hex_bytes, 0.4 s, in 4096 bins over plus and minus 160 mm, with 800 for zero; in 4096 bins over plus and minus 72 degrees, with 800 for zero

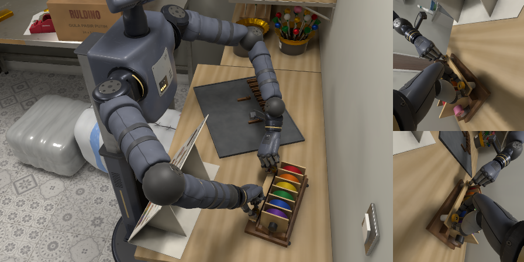R 146 1092 746, 42 90 -14, 32 -1 95, 10, tips 14 27 124, 16 61 124, 6 44 67, -10 40 59, -21 39 53. L 230 1093 927, 34 90 -28, 63 0 77, 8, tips 16 -31 124, 15 -65 125, 7 -43 67, -9 -40 60, -21 -40 54. Base. Camera 1170, -3 69 72, 100 4 0

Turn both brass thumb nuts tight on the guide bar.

7FE7FF80176D7F86C5D4B7F87718027F58758108008008008008008007EF8018048088027FD77D8086F2DA28018718117EE77A813800800800800800800800800800800800800
